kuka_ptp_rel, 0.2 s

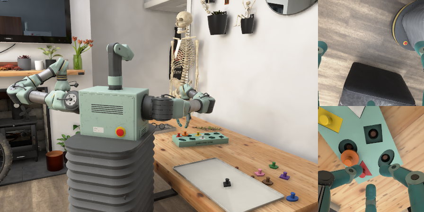R joints 84 32 -76 71 -141 122 24, 601 -236 132, -1 0 -100, -88 48 1, 32, tips 0 -24 147, 21 12 147, -21 12 147. L joints 154 89 -119 122 -145 166 -128, 277 459 286, 0 0 -100, 0 -100 0, 142, tips 0 82 147, 71 -41 147, -71 -41 147. Torso joints 307. Base. Camera -1037 -480 609, 95 25 -21, 25 -97 2

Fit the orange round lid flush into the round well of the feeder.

R: PTP_REL {A1 0.96, A2 -5.11, A3 -0.98, A4 -12.33, A5 0.73, A6 -2.86, A7 -5.37}
L: PTP_REL {A1 0.08, A2 0.04, A3 0.03, A4 0.10, A5 -0.17, A6 0.24, A7 -0.14}
